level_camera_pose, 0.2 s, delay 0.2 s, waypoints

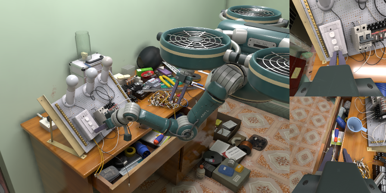R 153 697 1136, -37 85 -37, -84 -14 53, 32. L -196 704 907, -65 66 38, 60 14 79, 6. Camera 909, 0 51 86, 100 0 0
R538674534463585463416486553032 L451676477435566538560514579006

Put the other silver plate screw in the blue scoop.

R538674534463585463416486552032 L451676477435566538560514579005
